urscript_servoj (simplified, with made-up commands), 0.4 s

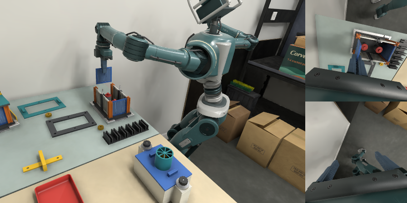R joints 89 143 -67 137 -73 104 -104, 102 -469 217, 0 0 -100, -98 -18 0, 110. L joints 111 52 -107 89 -77 90 93, 499 303 201, 0 0 -100, -85 53 0, 3. Torso joints 378. Base. Camera -97 1149 613, 29 -82 -49, -91 -39 11
right: servoj([1.5560, 2.4952, -1.1758, 2.3900, -1.2771, 1.8200, -1.8126])
right: rq_move(0)
left: servoj([1.9428, 0.9080, -1.8637, 1.5603, -1.3455, 1.5788, 1.6304])
left: rq_move(247)
set_torso([0.378])
set_base([0.000, 0.000, 0.0000])

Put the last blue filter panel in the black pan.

left: servoj([1.9280, 0.9048, -1.8690, 1.5593, -1.3522, 1.5618, 1.6676])
left: rq_move(255)
